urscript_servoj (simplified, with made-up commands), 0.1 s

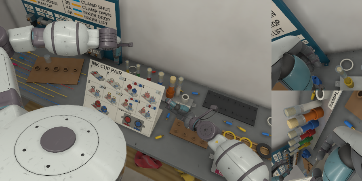R joints 91 58 -87 118 -56 16 -84, 630 4 187, -2 97 26, 44 24 -86, 11, tips 24 36 133, 26 80 136, 9 55 93. L joints 129 63 -106 116 57 -84 92, 716 352 210, 1 -1 -100, -81 -59 0, 43, tips 21 -26 153, 34 -90 155, 9 -90 154. Torso joints 465. Base. Camera 40 -209 1059, 51 33 -80, 55 -84 1
right: servoj([1.5805, 1.0150, -1.5147, 2.0599, -0.9773, 0.2803, -1.4638])
right: rq_move(231)
right: set_thumb([0.024, 0.036, 0.133])
right: set_index([0.026, 0.080, 0.136])
right: set_middle([0.009, 0.055, 0.093])
left: servoj([2.2522, 1.1073, -1.8452, 2.0211, 0.9989, -1.4588, 1.6016])
left: rq_move(163)
left: set_thumb([0.021, -0.026, 0.153])
left: set_index([0.034, -0.090, 0.155])
left: set_middle([0.009, -0.090, 0.154])
set_torso([0.465])
set_base([0.000, 0.000, 0.0000])

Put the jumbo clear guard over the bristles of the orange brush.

right: servoj([1.5689, 1.0123, -1.5075, 2.0543, -0.9714, 0.2813, -1.4747])
right: set_index([0.026, 0.080, 0.135])
left: servoj([2.2398, 1.1973, -1.8513, 2.0205, 0.9771, -1.4486, 1.5774])
left: set_index([0.034, -0.089, 0.154])
set_torso([0.467])
